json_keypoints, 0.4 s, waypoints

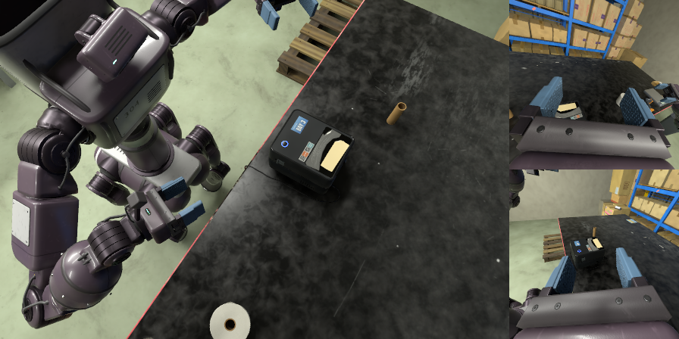R 486 -166 434, 37 92 -12, 91 -33 26, 67. L 462 291 544, 89 -46 -7, -45 -89 12, 94. Camera 721 -281 1140, -20 32 -93, 84 54 0
{"right": {"points": [441.9, -276.3, 448.2, 446.6, -151.5, 422.2, 525.2, -179.7, 445.0]}, "left": {"points": [355.6, 345.7, 552.0, 436.4, 240.3, 550.5, 487.5, 341.3, 536.9]}}

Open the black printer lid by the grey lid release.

{"right": {"points": [478.4, -172.5, 379.1, 507.6, -55.9, 341.7, 566.4, -82.5, 382.7]}, "left": {"points": [356.0, 346.1, 551.6, 436.7, 240.6, 550.1, 487.9, 341.6, 536.4]}}
